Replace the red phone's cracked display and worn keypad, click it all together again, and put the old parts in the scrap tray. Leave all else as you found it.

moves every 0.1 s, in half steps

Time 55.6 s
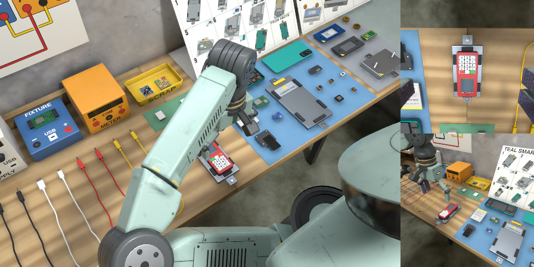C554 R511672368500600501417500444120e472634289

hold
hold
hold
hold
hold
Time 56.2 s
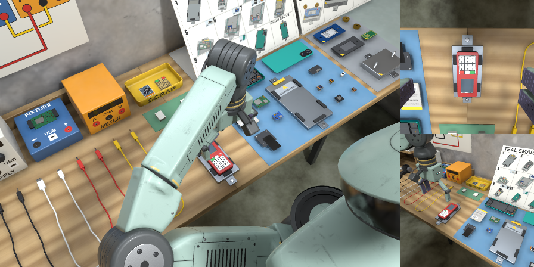C554 R511672368500600501417500444120e471634289

done
